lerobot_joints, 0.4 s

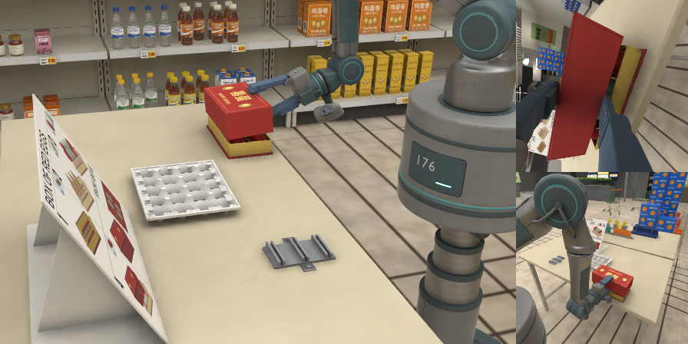R joints 79 53 133 -54 -68 -93, 306 -429 58, 84 -34 -42, -38 20 -90, 65. Torso joints 222. Base. Camera 1385 767 673, -60 -67 -43, -75 66 2
{"j1.pos": 78.9, "j2.pos": 52.8, "j3.pos": 133.2, "j4.pos": -54.3, "j5.pos": -68.4, "j6.pos": -93.1, "grip.pos": 72, "t1.pos": 221.5, "forward.pos": 0.0, "left.pos": 0.0, "turn_left.pos": 0.0}

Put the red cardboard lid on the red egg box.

{"j1.pos": 79.0, "j2.pos": 53.4, "j3.pos": 132.9, "j4.pos": -54.3, "j5.pos": -68.6, "j6.pos": -93.4, "grip.pos": 66, "t1.pos": 221.6, "forward.pos": 0.0, "left.pos": 0.0, "turn_left.pos": 0.0}
